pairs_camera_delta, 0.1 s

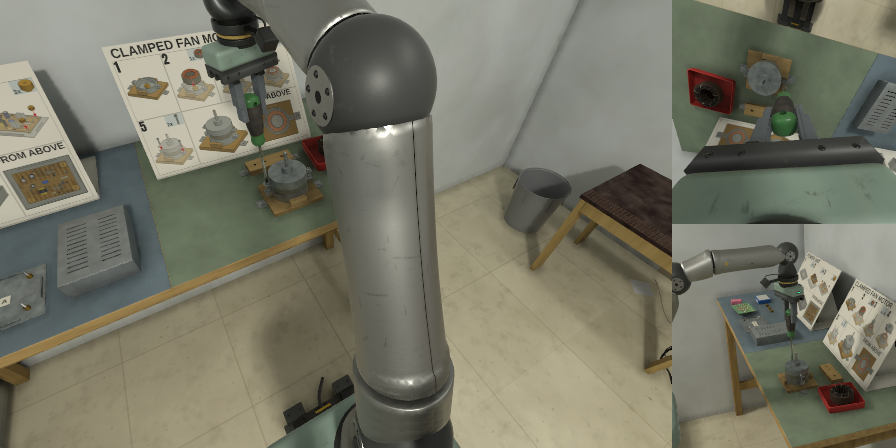R -155 -209 612, -1 67 74, -68 54 -49, 31. Base. Camera 540, 0 -68 -74

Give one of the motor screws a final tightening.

position x=+1 y=+2 z=+2 rotation rx=-0.5 ry=+19.2 rz=+21.0 grip=-8 | base forward=+0 left=+0 turn_left=+0.0
